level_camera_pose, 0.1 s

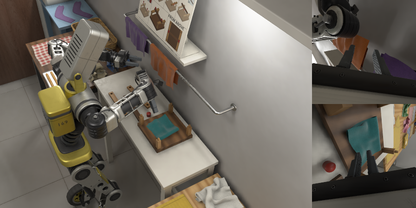R 16 1398 1365, 36 66 -65, 32 -75 -58, 14. L -83 1218 1570, 96 0 -28, 28 0 96, 44. Base. Camera 1485, 1 70 71, 100 -1 0
R504850591536566435532425442014 L479804643596500472528500596044 B500500500

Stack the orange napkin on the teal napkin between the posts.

R504847591536566435532425442014
